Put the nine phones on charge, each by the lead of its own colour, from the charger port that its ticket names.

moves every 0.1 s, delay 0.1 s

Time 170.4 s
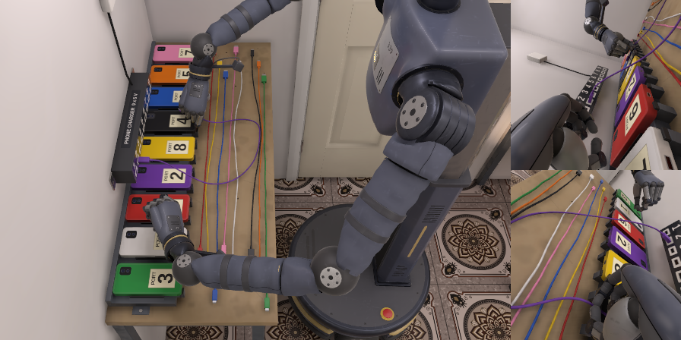C556 R461780482491599507482505402000t518538607i519551608m507545563r490543556l478542551e529708545 L440768396437564544496553415001t517465606i518442608m506457574r490460566l479461559e540726341

hold
hold
hold
hold
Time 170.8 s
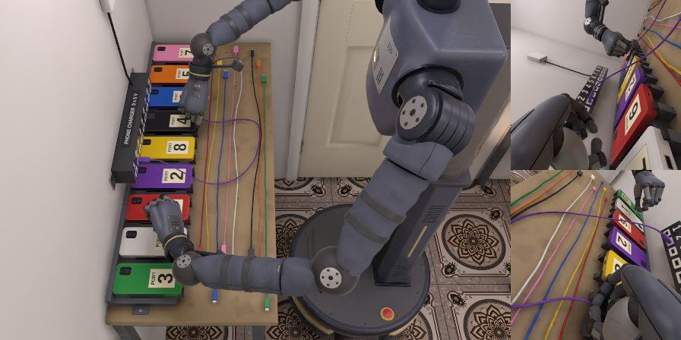C556 R461780482491599507483506402000t518538607i519551608m507545563r490543556l478542551e529708545 L440768396437564544496553415001t517465606i518442608m506457574r490460566l479461559e540726341

hold
Rt500503498i501498498m500500502r500499502l500499501
R501500500t499498499i499505499m500499504r500499503l501499503
Rt500494500i499510500m499499509r500498508l501497506
Rt499493500i498510500m499500507r500499505l501498507
Rm500500507
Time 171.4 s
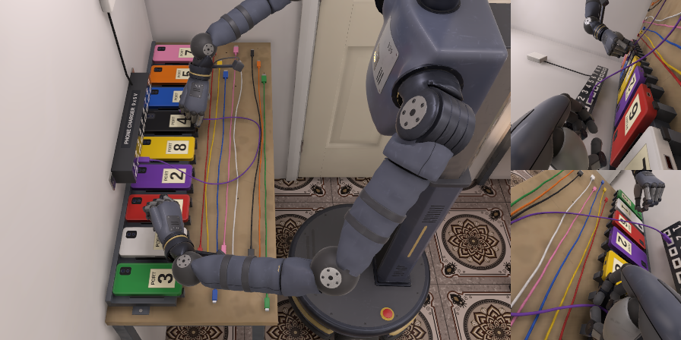C556 R461780482491599507483506402000t518536606i519557607m507544567r490542560l478540554e529708545 L440768396437564544496553415001t517465606i518442608m506457574r490460566l479461559e540726341

Rt500498500i500502500m500499503r500500502
Rm500500502
Rm500500501r500500502
hold
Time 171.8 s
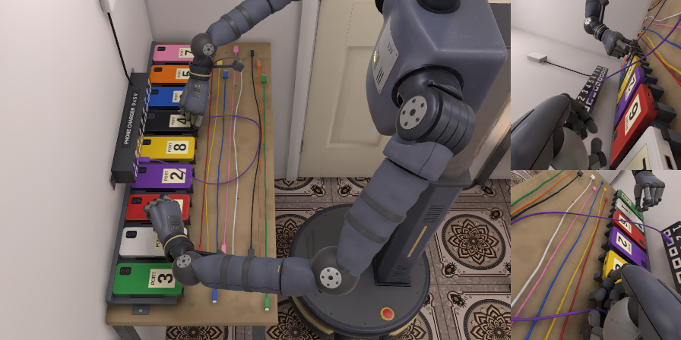C556 R461780482491599507483506402007t518531606i518563608m506544574r490541564l479539559e529708545 L440768396437564544496553415001t517465606i518442608m506457574r490460566l479461559e540726341

Rr500499501
R500498500r500499501
R499495500
R498491501499502500500
R496488502499504499500
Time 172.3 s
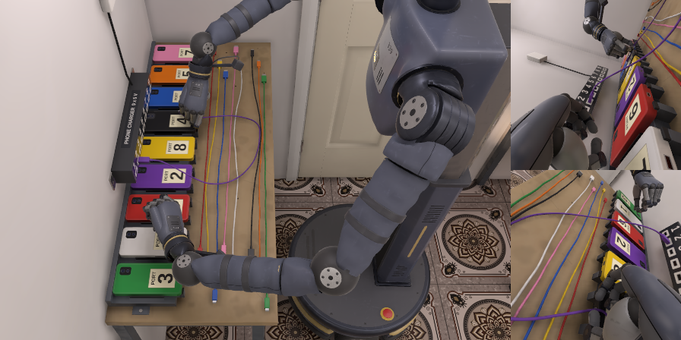C556 R461779482491599507482505402007t518531606i518563608m506543574r490540566l479539559e529708546 L440768396437564544496553415001t517465606i518442608m506457574r490460566l479461559e540726341

R491488505498509498500
R487489507498513498500
R484490509497516497500
R482489509496517497500
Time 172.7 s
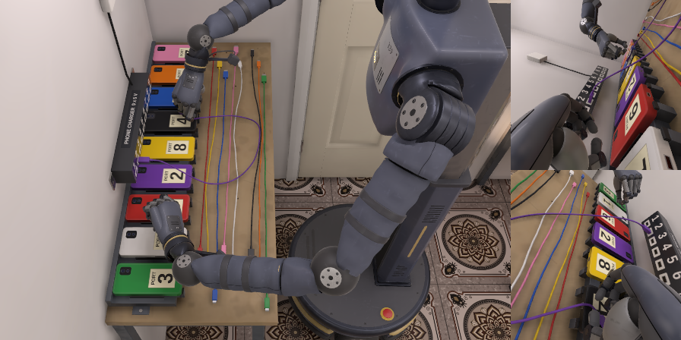C556 R457774484495600505467503406007t518531606i518563608m506543574r490540566l479539559e529706547 L440768396437564544496553415001t517465606i518442608m506457574r490460566l479461559e540726341

R483490509497517497500
R485491508497515498500
R488493506498511499500
R492496504499508499500e498495500
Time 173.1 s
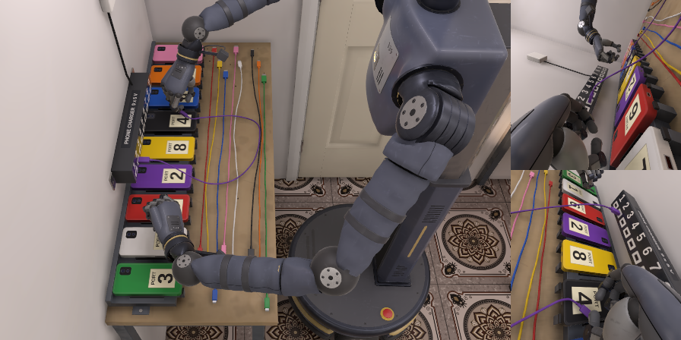C556 R449770488499600501446500416007t518531606i518563608m506543574r490540566l479539559e528705547 L440768396437564544496553415001t517465606i518442608m506457574r490460566l479461559e540726341

R496498501499504499500e498495500
hold
R501500500
hold
hold
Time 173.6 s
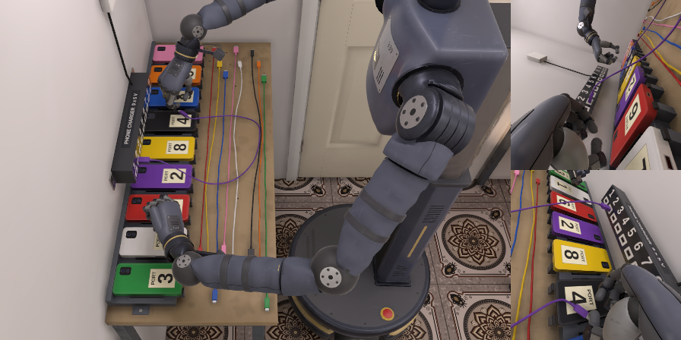C556 R448769488501600500442500419007t518531606i518563608m506543574r490540566l479539559e527703547 L440768396437564544496553415001t517465606i518442608m506457574r490460566l479461559e540726341

hold
R502504498500501500500t500502499i500498499
R503508496500502500500t501509496i501492496m500500498r500500498l500500499
R505513494500503500500t500503499i500497499m500500499r501500500l501500500
R507517492500504501500t501509497i502492497m500500498r500500498l500501499
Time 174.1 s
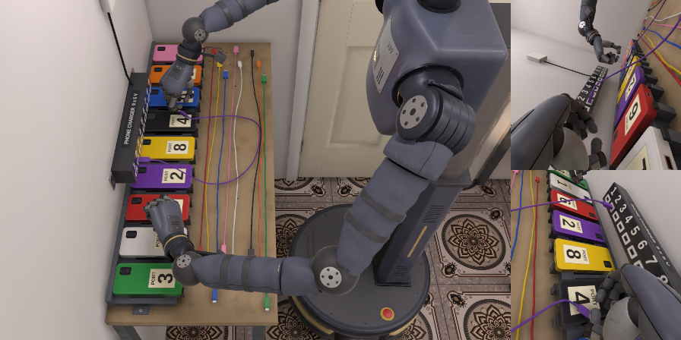C556 R449771487501600500440500420000t518536604i519558605m506543573r490540565l479539559e527704547 L440768396437564544496553415001t517465606i518442608m506457574r490460566l479461559e540726341

R507519492500504501500t500498501i500500501m500500501r500500501l500500501
R505517495500503500500t500505498i501493498m500500499r500501499l500500499
R502513498t499495503i498505503m500500502r500500502l500500501
R501510499
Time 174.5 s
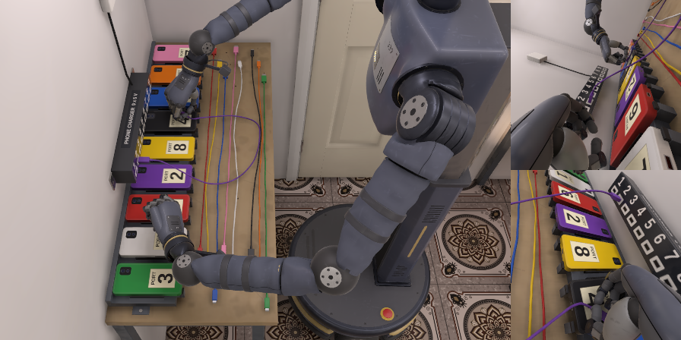C556 R451779485500600500436500423000t518540603i519553605m506543573r490541565l479539559e529707546 L440768396437564544496553415001t517465606i518442608m506457574r490460566l479461559e540726341

R500506499
R500505500
hold
R500504501i500501501
